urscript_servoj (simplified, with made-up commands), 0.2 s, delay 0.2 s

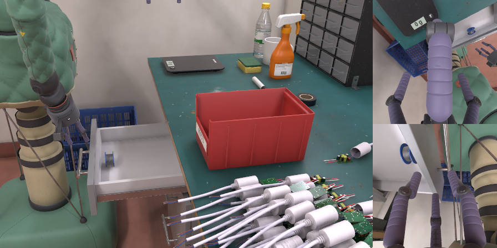R joints 67 19 76 92 -41 -18 -141, 182 -240 625, 24 30 -92, -89 -32 -33, 50. L joints -28 34 10 93 -22 54 43, 493 -45 1006, 0 0 -100, 0 -100 0, 102. Torso joints 229. Camera 323 -1317 1228, 17 86 -47, 98 -19 1
right: servoj([1.1744, 0.3369, 1.3206, 1.6057, -0.7138, -0.3212, -2.4647])
right: rq_move(130)
left: servoj([-0.4966, 0.6009, 0.1822, 1.6287, -0.3831, 0.9387, 0.7569])
left: rq_move(0)
set_torso([0.229])

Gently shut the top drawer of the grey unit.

right: servoj([1.5304, 0.6152, 1.2226, 1.5370, -1.0314, -0.5388, -2.3298])
